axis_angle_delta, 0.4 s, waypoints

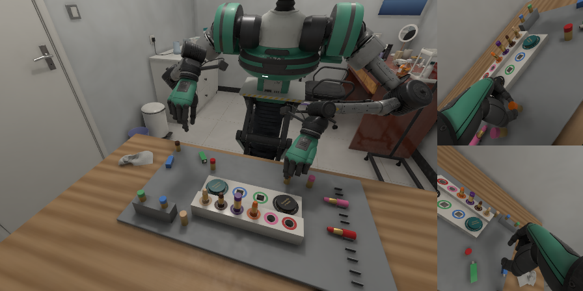R 428 -219 972, 0 0 -100, 100 1 0, 18, tips 15 24 124, 15 70 125, 6 43 75, -10 40 66, -21 39 59. L 404 117 834, -1 0 -100, -94 34 1, 6, tips 15 -31 124, 15 -61 125, 6 -44 69, -10 -40 61, -21 -39 56. Base. Camera 928 51 1292, -77 -26 -59, -32 95 0

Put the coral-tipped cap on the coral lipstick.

right position: 0.0 0.0 0.0; gripper: 1.8; thumb: 0.0 0.0 0.0; index: 0.0 0.0 0.0; middle: 0.0 0.0 0.0; ring: 0.0 0.0 0.0; little: 0.0 0.0 0.0
left position: 0.2 -0.1 0.5; gripper: 0.0; thumb: 0.1 -1.2 -0.3; index: 0.1 1.2 -0.4; middle: 0.0 0.0 -0.5; ring: -0.1 -0.1 -0.4; little: 0.0 -0.1 -0.3
base: 0.0 0.0 0.0
